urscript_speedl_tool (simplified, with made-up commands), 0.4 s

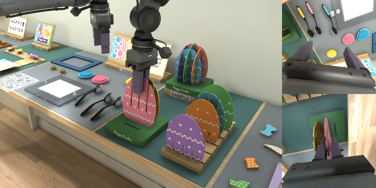R 2 350 714, -5 100 -7, -59 -9 -80, 17. L -143 287 939, 0 100 0, -39 0 92, 94. Base. Camera 491, 1 46 89, 100 -1 0

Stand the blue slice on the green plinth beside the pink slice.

right: speedl(in_tool([0.007, -0.001, -0.143, 0.00, 0.00, 0.00]), a=5)
right: rq_move(208)
left: speedl(in_tool([0.000, 0.000, 0.000, 0.00, 0.00, 0.00]), a=5)
left: rq_move(0)
set_base([0.000, 0.000, 0.000])
